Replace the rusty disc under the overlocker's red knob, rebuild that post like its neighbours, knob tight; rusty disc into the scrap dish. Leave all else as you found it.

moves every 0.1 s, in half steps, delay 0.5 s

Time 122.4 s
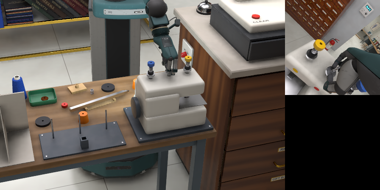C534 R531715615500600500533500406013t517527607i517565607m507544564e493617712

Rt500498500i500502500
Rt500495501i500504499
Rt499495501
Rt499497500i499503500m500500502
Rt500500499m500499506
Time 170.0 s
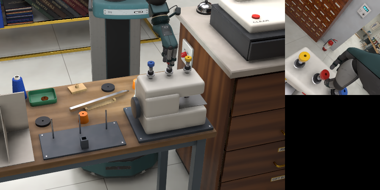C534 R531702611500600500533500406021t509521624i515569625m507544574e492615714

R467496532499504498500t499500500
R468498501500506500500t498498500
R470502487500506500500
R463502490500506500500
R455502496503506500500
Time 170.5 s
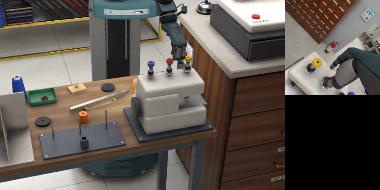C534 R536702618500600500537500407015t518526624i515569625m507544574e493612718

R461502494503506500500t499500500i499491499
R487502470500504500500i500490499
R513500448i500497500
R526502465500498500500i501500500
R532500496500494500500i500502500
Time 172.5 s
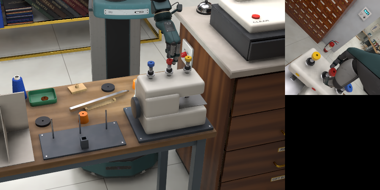C534 R531702617500600500534500406019t515525624i515574626m507544574e491611719

hold
Rt500505500i500494500
Ri500494500
Rt500505500i500494500
Rt500502500i500498499
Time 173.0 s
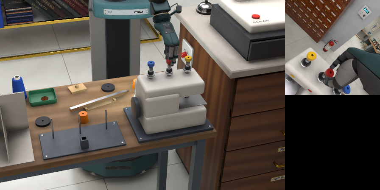C534 R531702615500600500533500406017t515525624i515569626m507544574e492613717

Rt500503499i501493498m500500499
Rt501507498i502490497m500500497
Rt501510497i502487496
Rm500500497
Ri501488497m500500497
Rm500500497
Rm500500497
hold
Rm500500497
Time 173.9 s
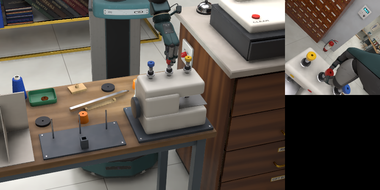C534 R531702615500600500533500406010t515529624i516564625m507544572e492613717

hold
Rm500500497
hold
Rm500501497
hold
hold
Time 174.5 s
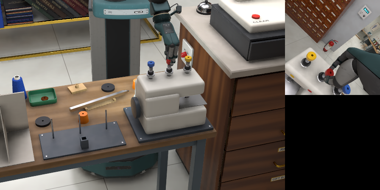C534 R531702615500600500533500406010t515529624i515564626m507544566e492613717

hold
Rt501505499i501495499m500500501
Rt500496500i500504500m500500503
Rt498495500i501505500
Rt493497500i507503500m500500503
Rt487502500i512498500m500500502
Rt485506500i514494500m500499502
Rt490508500i510492500
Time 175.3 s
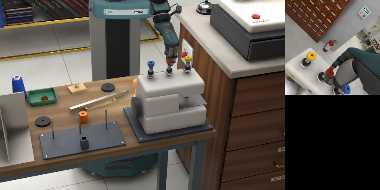C534 R531702615500600500533500406012t515528624i515565626m507545564e492613717

Rt498509500i502491499m500500502
Rt506511499i495489498
Rt510512499i493488497
Rt510507499i495492497
Rt510507499i495492497m500500501
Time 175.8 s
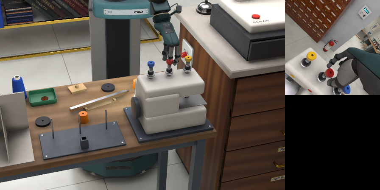C534 R531702615500600500533500406009t499530624i530563626m507544567e492613717

Rt511507499
Rt511507498i494492497
Rt512508497i494492496
Rt512509497i494491496
Rt511510497i494490496
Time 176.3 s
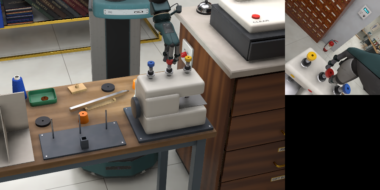C534 R531702615500600500533500406003t502534624i527559626m507544569e492613717

Rt510511497i495489497
Rt509512497
Rt504499500i497501500
Rt503496500i499504500
Rt501495499i500504499
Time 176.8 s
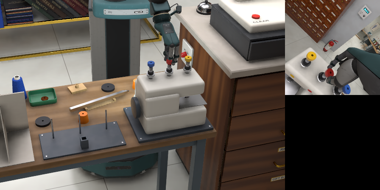C534 R531702615500600500533500406009t510530624i520563626m507544570e492613717

Rt496497499i504503499
Rt490501500i510499500
Rt486505500i514495500
Rt487507500i512493500
Rt494508500i505492500
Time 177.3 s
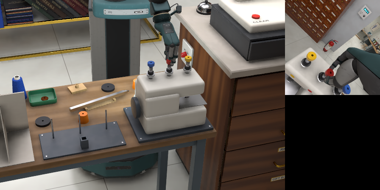C534 R531702615500600500533500406014t515527625i515567626m507544570e492613717

Rt503511500i498490499
Rt509512499i494488497
Rt511508499i494491497
hold
Rt510506499i495492497
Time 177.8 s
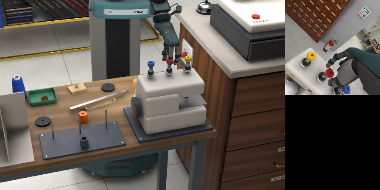C534 R531702615500600500533500406009t499530624i530563626m507544570e492613717

Rt510507499i494492497
Rt511507498i493492496
Rt512507497i493492496
Rt513509497i494491496
Rt513510497i495490497
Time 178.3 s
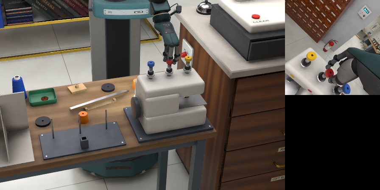C534 R531702615500600500533500406003t503534624i527559626m507544570e492613717

Rt512511497
Rt508499500i497501500
Rt506496500i498503500
Rt505495500i499505500
Rt500497500i502503500
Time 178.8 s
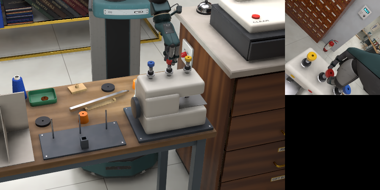C534 R532702615500600500533500406009t507530624i518563626m507544570e492613717

Rt492499500i507501500
Rt486504500i512496500
Rt485507500i513493500
Rt491508500i508492499
Rt500510500i501491499
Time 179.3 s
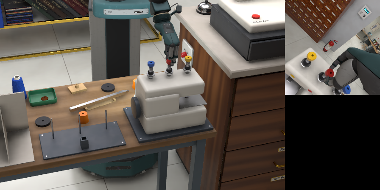C534 R531702615500600500533500406016t515525624i516568626m507544570e492613717

Rt507512499i495489497
Rt510512499i494488497
Rt510507499i495492497
Rt510506499i495492497
Rt510506499i494492497
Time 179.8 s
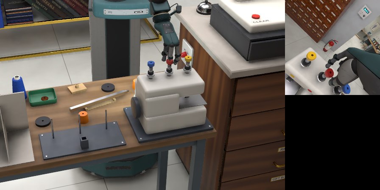C534 R531702615500600500533500406004t499533624i530560626m507544570e492613717

Rt511506498i494492496
Rt513507498i494492497
Rt514507497i494492496
Rt515508498i494491497
Ri495491497
Rt513511498
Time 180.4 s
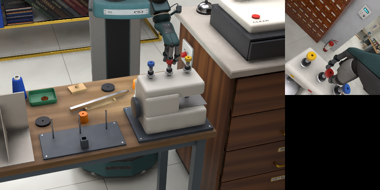C534 R531702615500600500533500406003t502534624i526560626m507544570e492613717

Rt509497501i497503500
Rt508494500i498505500
Rt506495500i499505500
Rt496498500i504502500
Rt489502500i511498500
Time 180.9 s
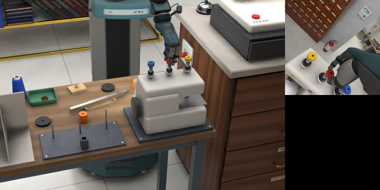C534 R532702615500600500534500406008t507530624i518563626m507544570e492613717

Rt485506500i514494500
Rt489508500i511493500
Rt496509500i503492499
Rt505511499i497490498
Rt509512499i493488497
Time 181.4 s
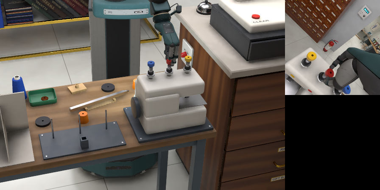C534 R531702615500600500533500406016t512525624i518568626m507544570e492613717

Rt510507499i494491497
Rt510506499i495492497
Ri495492497
Rt511506499i495492497
Rt513507498i494493496
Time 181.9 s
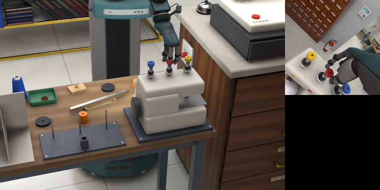C534 R531702615500600500533500406001t501535624i529558626m507544570e492613717

Rt514507498i494492497
Rt515508498i494492497
Rt516509498i495491497
Ri496490497
Rt512509498i497491497
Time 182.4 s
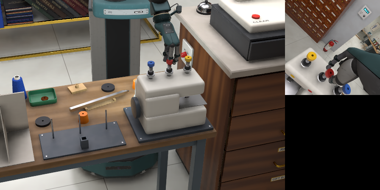C534 R532702615500600500533500406003t501534624i525560626m507544570e492613717

Rt512503499i498497498
Rt511496501i498504500
Rt510494501i499506500
hold
hold
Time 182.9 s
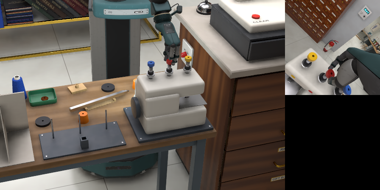C534 R532702615500600500534500406008t504531623i518563626m507544570e492613717

hold
hold
Rm500500501
Rm499500502
hold
